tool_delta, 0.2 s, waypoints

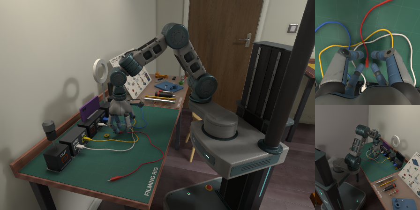R -170 524 778, -1 100 1, -78 -1 -63, 36, tips 0 -27 157, 27 0 158, 0 27 157, -27 0 157. Base. Camera 1361, 0 46 89, 100 0 0

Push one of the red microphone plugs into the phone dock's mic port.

R499499510500500503499t500500500i500500500m500500500r500500500
